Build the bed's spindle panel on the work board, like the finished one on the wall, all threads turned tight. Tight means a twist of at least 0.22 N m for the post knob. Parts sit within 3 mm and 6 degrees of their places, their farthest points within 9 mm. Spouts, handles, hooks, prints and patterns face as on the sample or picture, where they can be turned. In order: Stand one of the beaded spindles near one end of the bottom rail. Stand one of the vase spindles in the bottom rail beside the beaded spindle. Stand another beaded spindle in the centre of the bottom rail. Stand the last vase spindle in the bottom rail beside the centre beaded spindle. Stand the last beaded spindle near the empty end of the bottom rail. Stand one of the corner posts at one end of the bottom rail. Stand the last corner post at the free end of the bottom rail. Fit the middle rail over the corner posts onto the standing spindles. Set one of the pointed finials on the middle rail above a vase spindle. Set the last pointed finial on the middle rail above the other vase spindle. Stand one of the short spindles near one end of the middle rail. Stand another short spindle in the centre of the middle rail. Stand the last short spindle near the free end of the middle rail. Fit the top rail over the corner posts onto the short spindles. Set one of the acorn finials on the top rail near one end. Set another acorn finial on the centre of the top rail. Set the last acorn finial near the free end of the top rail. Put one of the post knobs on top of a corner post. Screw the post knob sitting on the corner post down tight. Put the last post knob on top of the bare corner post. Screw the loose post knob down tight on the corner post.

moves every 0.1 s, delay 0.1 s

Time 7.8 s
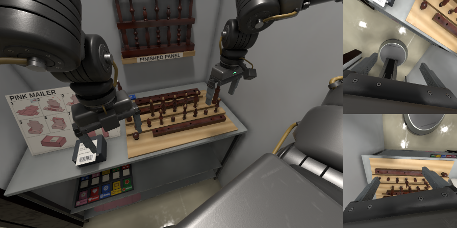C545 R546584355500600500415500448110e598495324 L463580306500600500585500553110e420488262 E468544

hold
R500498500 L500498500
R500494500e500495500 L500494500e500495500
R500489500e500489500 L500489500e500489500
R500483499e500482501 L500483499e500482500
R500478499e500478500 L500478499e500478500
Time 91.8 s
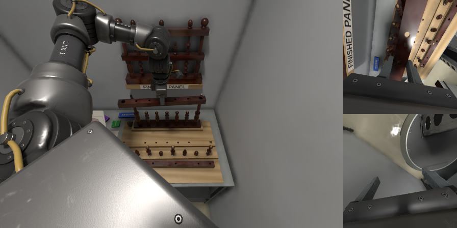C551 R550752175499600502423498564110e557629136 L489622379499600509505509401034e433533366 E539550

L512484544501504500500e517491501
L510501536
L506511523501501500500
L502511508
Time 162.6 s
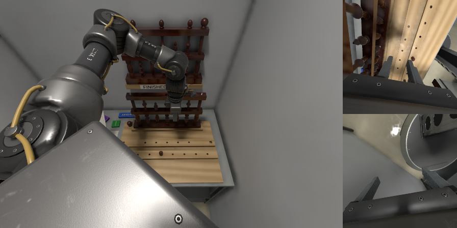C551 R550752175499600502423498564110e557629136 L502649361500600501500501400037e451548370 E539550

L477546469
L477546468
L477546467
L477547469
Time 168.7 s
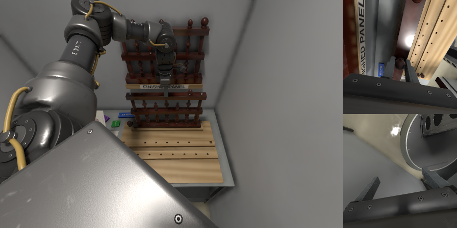C551 R550752175499600502423498564110e557629135 L493630393500600500500500400037e442538368 E539550

hold
hold
L500498500
L500487500500498500500
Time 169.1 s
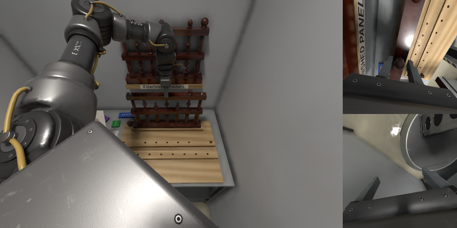C551 R550752175499600502423498564110e557629136 L493630393500600500500500400037e442538368 E539550

L500472500500496500500e496482496
L497457497500494500500
L492453492500492500500e488470491
L481475482500490500500e476481491
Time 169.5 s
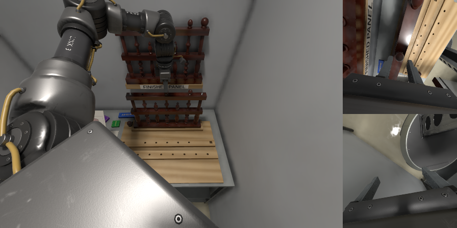C551 R550752175499600502423498564110e557629136 L492616391501600500508500400037e439529366 E539550

L470505474500490500500e466499493
L466530470499491501500
L468539472499492500500
L470544473499493500500
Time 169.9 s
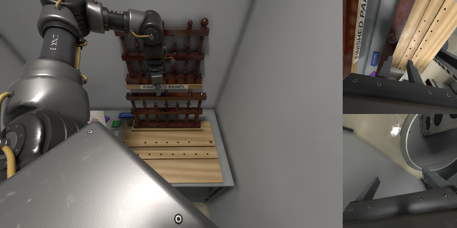C551 R550752175499600502423498564110e557629136 L480623381500600500521500402037e426533364 E539550

L471543473500493500500
L471542473500493500500
L470543472500493500500
L470543473500494500500e472534491
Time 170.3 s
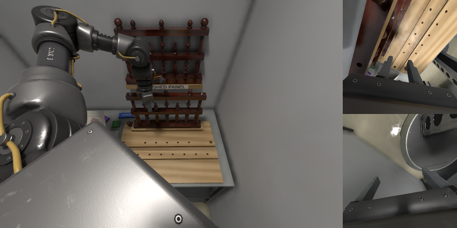C551 R550752175499600502423498564110e557629136 L468640370500600500530500405037e414544362 E539550

L470543473500494500500e474534490
L470543473500493500500e472531487
L471542474500493500500e477526487
L471542473500494500500
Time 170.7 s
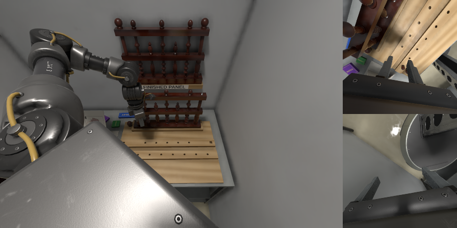C551 R550752175499600502423498564110e557629136 L456657360500600500539500408037e405556357 E539550

L471542473500494500500
L470543472500493499500
L470543473500493499500
L470542473500494500500e486520487
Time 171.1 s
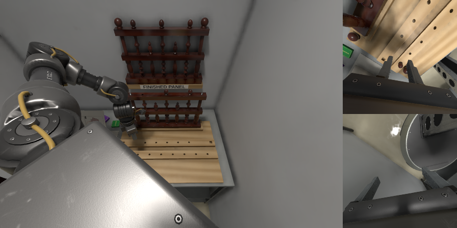C551 R550752175499600502423498564110e557629136 L444674349500600500547500412037e398563353 E539550

L471542474500494500500e489521488
L473545475500493500500
L477546479500493499500
L486540487500495499500
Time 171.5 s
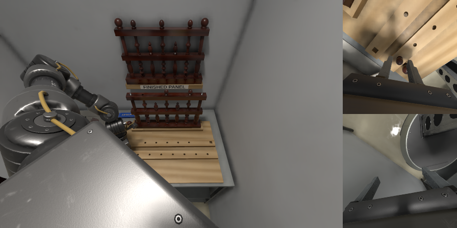C551 R550752175499600502423498564110e557629136 L434692340500600500555500416037e397572350 E539550

L492532493500496500500e508521500
L499518498e504514499
L500507499e501506499
hold
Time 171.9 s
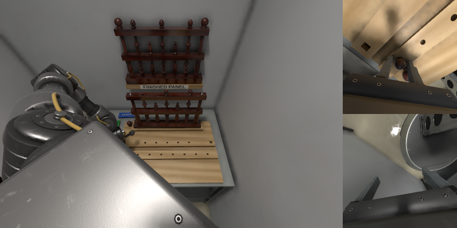C551 R550752175499600502423498564110e557629136 L432701338500600500558500418037e398578350 E539550

hold
hold
L500499500500500500463
hold
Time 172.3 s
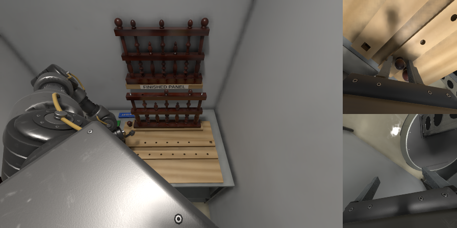C551 R550752175499600502423498564110e557629136 L432701338500600500557500418035e398578350 E539550

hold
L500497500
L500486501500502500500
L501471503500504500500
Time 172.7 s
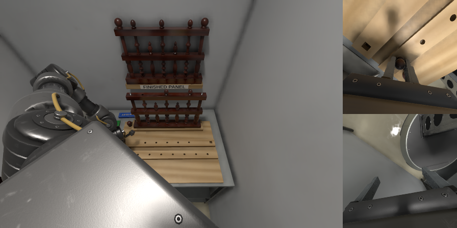C551 R550752175499600502423498564110e557629136 L432699338500600500557500418023e397577349 E539550

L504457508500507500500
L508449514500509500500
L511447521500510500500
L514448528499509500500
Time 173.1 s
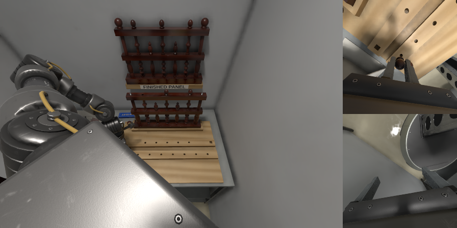C551 R550752175499600502423498564110e557629136 L435680343501600501547500412024e390566346 E539550

L517452533499509500500
L518454535500509501500
L519455536500509501500
L519454537500509501500
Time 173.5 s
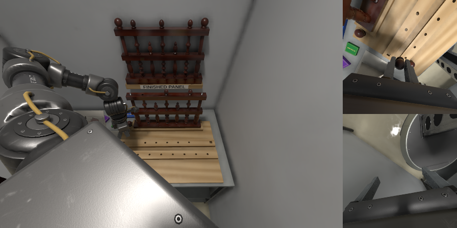C551 R550752175499600502423498564110e557629136 L441661356500600500536500407023e390560347 E539550

L519455536500509500500
L519454536500509500500
L519454536500509500500e517488515
L519455536500509501500e520484517
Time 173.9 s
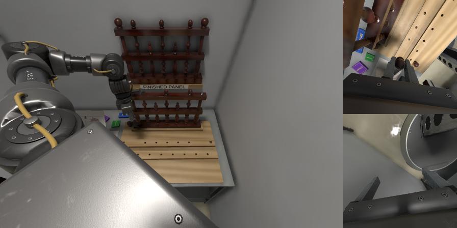C551 R550752175499600502423498564110e557629136 L449643370501600500524500403023e395557351 E539550

L519456536500509501500e524477516
L519455536500509500500e525469515
L519455536500509500500e527461514
L518459535501510500500e530464513
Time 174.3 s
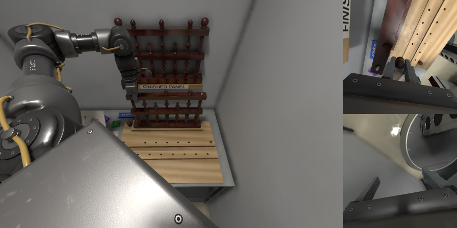C551 R550751175499600502423498564110e557629135 L456625384501600499512499401023e404545357 E539550

L514481527501510501500e524475510
L509505518501508500500e517489507
L503512509500505500500e510495504
L501506504e502499501
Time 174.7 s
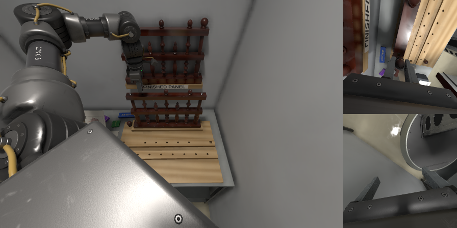C551 R550752175499600502423498564110e557629136 L460623393500600500501500400023e412538360 E539550

L500501500
hold
hold
hold
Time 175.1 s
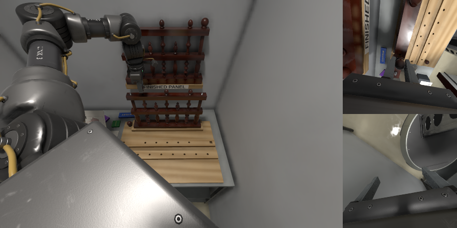C551 R550752175499600502423498564110e557629136 L460623393500600500500500400023e412538360 E539550

L501505500
L501511500
L501513500
L501511500
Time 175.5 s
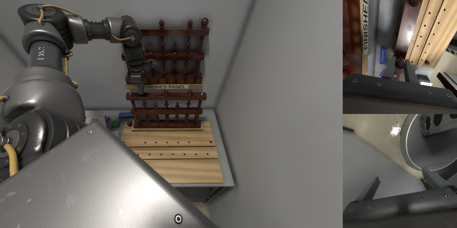C551 R550752175499600502423498564110e557629136 L461626393500600500500500400023e413540361 E539550

L500510500
L499510500
L499511501
L498512501500500500500
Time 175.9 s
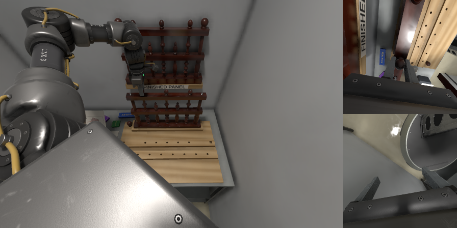C551 R550752175499600502423498564110e557629136 L461629393500600500500500400023e413541362 E539550

L498511502
hold
L498508501
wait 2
L499504500
L500501499499500500514
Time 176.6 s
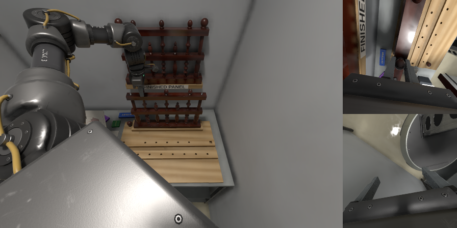C551 R550752176499600502423498564110e557630137 L461630394500600501500501400023e413542362 E539550

hold
L500500499
hold
hold
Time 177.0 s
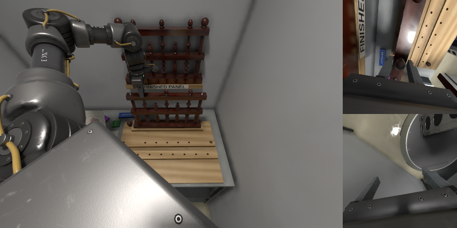C551 R550752175499600502423498564110e557629135 L461630393500600500500500400037e413542361 E539550

hold
L500498501
L499487501500500499500
L497473500500500498511
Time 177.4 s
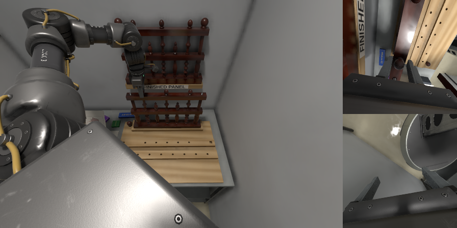C551 R550752175499600502423498564110e557629136 L461629393500600500500500400037e412541361 E539550

L485465500499500496500
L470469501499500494500
L457489502499500494500
L450513504499500495500
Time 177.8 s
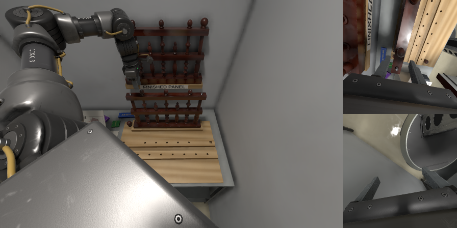C551 R550752175499600502423498564110e556629136 L453617393507600499500499400048e400541355 E539550

L450529505498500496500
L453536504499500496500
L462542503499500497500
L469548501500500498500
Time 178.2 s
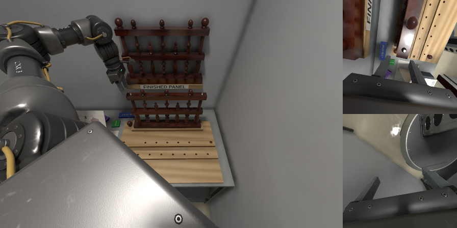C551 R550752175499600502423498564110e557629135 L434629395513599497500497400048e391550347 E539550

L480553501
L489557501
L497559501
L499560501e516519511
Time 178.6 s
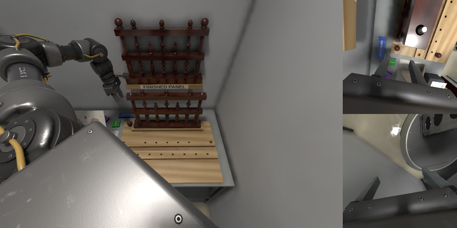C551 R550752175499600502423498564110e557629136 L426650395514599496500496400048e393555349 E539550

L501560500
L501560499
L502559499
L502558499
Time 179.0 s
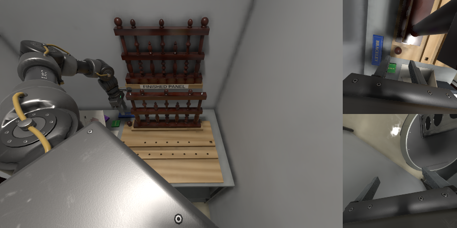C551 R550751175499600502423498564110e557629135 L426673395514599496500496400048e401564355 E539550

L502549500
L502536500
L501520499500500499500
hold
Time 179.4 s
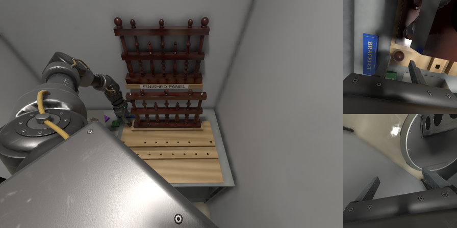C551 R550751175499600502423498564110e557629135 L426691395514599496500496400048e409574357 E539550

hold
hold
hold
L502506501
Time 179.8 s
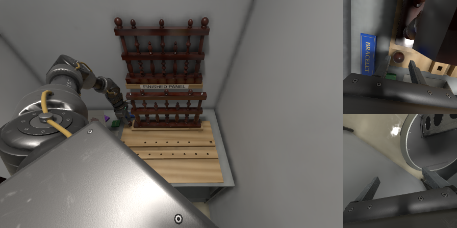C551 R550751175499600502423498564110e557629135 L426692395515599496500496400048e409574357 E539550

L502513502
L501519501
L500520500
L500519499
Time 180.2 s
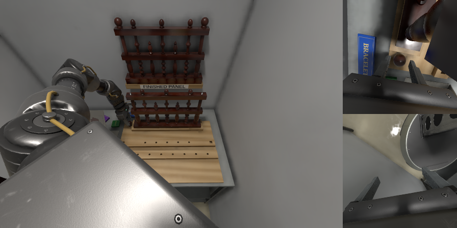C551 R550751175499600502423498564110e557629135 L427698396515599496500496400048e412579358 E539550

L500517500
L500510500
L501504500
hold
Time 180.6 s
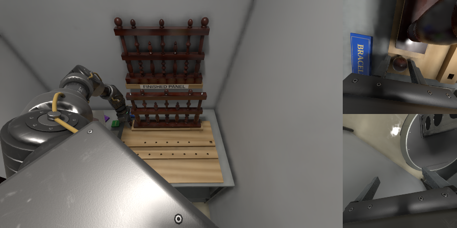C551 R550751175499600502423498564110e557629135 L427703396515599496500496400048e415584357 E539550

L499500500500499500460
L499500500500499500460
L500500500500500500460
L500499500500500500463
hold
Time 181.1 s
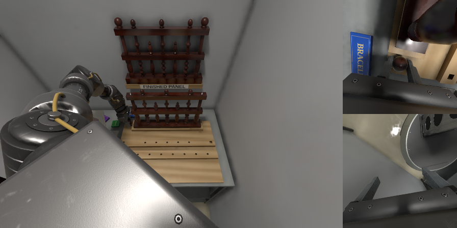C551 R550751175499600502423498564110e557629135 L427703396515599496500496400034e415584357 E539550

hold
L500498500
L500486500
L499470500
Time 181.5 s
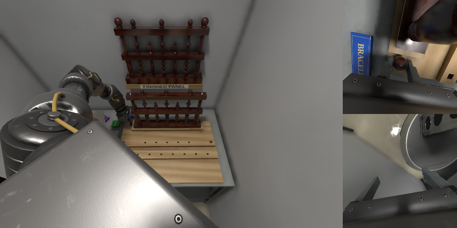C551 R550751175499600502423498564110e557629135 L427701396515599496500496400034e414582357 E539550

L498454500
L498444499e472456494
L498439499
L498439499
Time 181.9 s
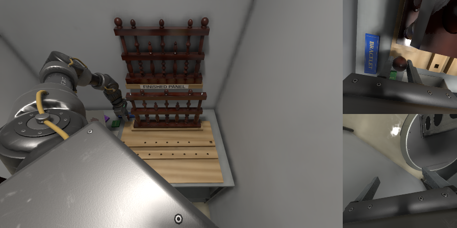C551 R550752175499600502423498564110e557629136 L426681396515599497501497400034e403566356 E539550

L498440500
L498439500
L498439499
L497438499
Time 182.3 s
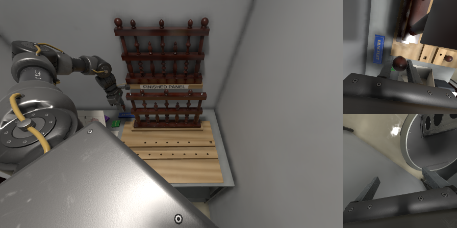C551 R550752175499600502423498564110e557629136 L425657395515599497501497400034e392557349 E539550

L498439500500499501500
L499442500500497501500
L501457500499497500500
L501474500499497500500
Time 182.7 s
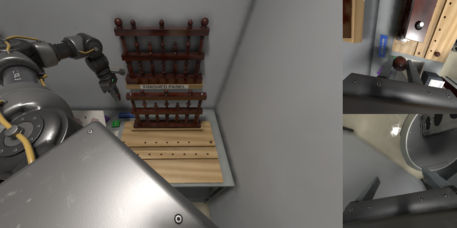C551 R550752175499600502423498564110e557629136 L424635395515599498503497400034e387554345 E539550

L502485501
L502487501500498500500
L502486501500498500500
Re500499500 L502487500500498500500e500493500
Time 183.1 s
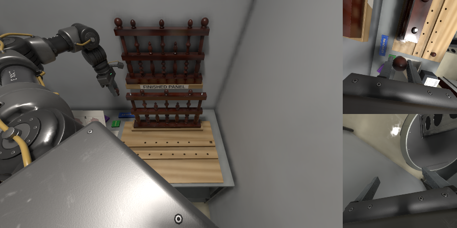C551 R550752175499600502423498564110e557629135 L425629395515599498506497400034e387553344 E539550

L502487500500498500500e501491499
Re500499501 L503486500500498500500e501487500
Re500500500 L504485499500497500500e501486500
L519478500500492500500e506483504
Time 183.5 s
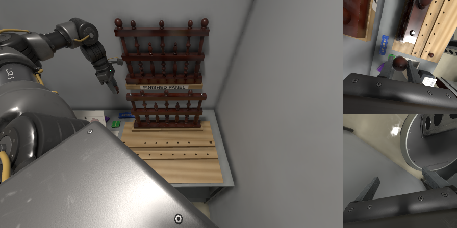C551 R550752175499600502423498564110e557630136 L426625395515599498509497400034e387549344 E539550

L536473500500487500500e512481509
L552480499500485500500e520481515
L559492499500485500500
L562499499499484500500
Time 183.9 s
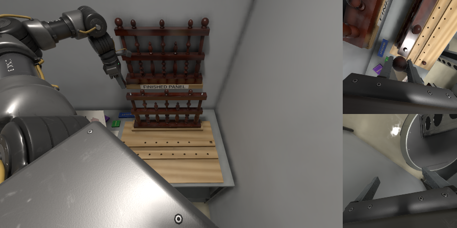C551 R550752175499600502423498564110e557629136 L444617395514599501528497404034e394541350 E539550

L561500500500484499500
L561500500500485499500e536488521
L562500499500485499500
L563500499500484499500
